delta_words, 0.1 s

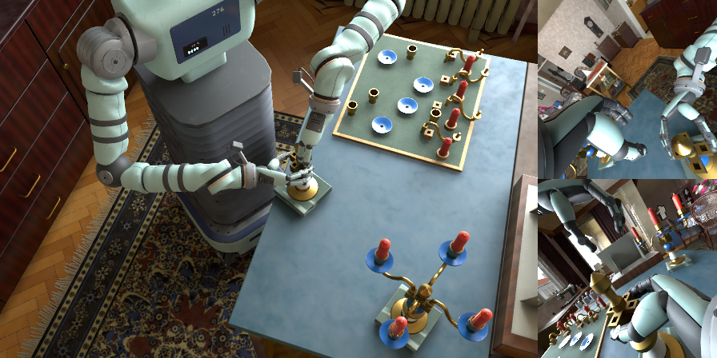R 7 1097 679, 71 17 68, 69 1 -72, 55, tips 7 9 104, 15 76 107, 2 77 105. L 31 985 632, 0 100 -1, 36 1 93, 42, tips 13 -12 105, 20 -67 105, 5 -67 105. Base. Camera 1258, -5 87 50, 100 6 0

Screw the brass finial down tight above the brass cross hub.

R left 1 up 3 tipaway 0 close 15t509535491i501482500m502484498 L away 1 close 1t500500500 B500500500
